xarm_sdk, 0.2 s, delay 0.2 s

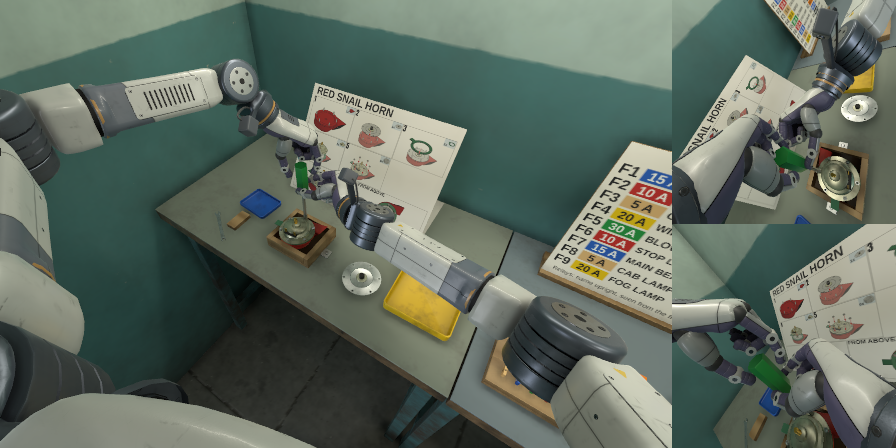R 598 323 165, -4 95 -31, 100 4 0, 12, tips 15 27 124, 15 63 125, 7 45 63, -10 43 56, -22 41 51. L 597 328 207, 0 1 -100, -59 80 1, 24, tips 15 -19 125, 16 -74 126, 6 -43 74, -10 -40 66, -21 -39 60. Base. Head 24 48. Camera 122 32 646, 61 27 -74, 41 -91 0
right.set_servo_cartesian([597.8, 322.9, 164.7, -179.4, -71.9, 91.6])
right.set_gripper_position(103)
right.move_thumb(15.0, 27.4, 124.1)
right.move_index(15.2, 63.1, 125.1)
right.move_middle(6.9, 44.8, 63.0)
right.move_ring(-10.5, 43.2, 55.7)
right.move_little(-21.9, 41.5, 51.0)
left.set_servo_cartesian([597.1, 327.7, 207.2, 179.5, 0.1, -143.5])
left.set_gripper_position(212)
left.move_thumb(15.1, -19.4, 124.5)
left.move_index(15.5, -73.5, 125.5)
left.move_middle(6.1, -43.1, 73.6)
left.move_ring(-9.9, -39.8, 66.3)
left.move_little(-21.1, -39.1, 59.7)
base.move(0.0, 0.0, 0.0)
head.move(24.0, 48.0)

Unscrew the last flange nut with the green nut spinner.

right.set_servo_cartesian([597.8, 322.9, 164.2, -179.4, -71.9, 91.6])
right.set_gripper_position(0)
right.move_thumb(16.2, 39.9, 120.7)
right.move_index(17.2, 50.1, 121.2)
right.move_middle(6.8, 44.9, 63.0)
right.move_ring(-10.2, 42.7, 55.8)
right.move_little(-21.1, 40.6, 51.8)
left.set_servo_cartesian([596.9, 326.9, 206.4, 179.9, 0.0, -192.7])
left.set_gripper_position(211)
left.move_thumb(15.2, -19.8, 124.6)
left.move_index(15.5, -73.8, 125.5)
left.move_middle(5.8, -43.3, 73.5)
left.move_ring(-10.0, -39.8, 65.8)
left.move_little(-21.6, -39.1, 59.0)
head.move(23.9, 48.0)
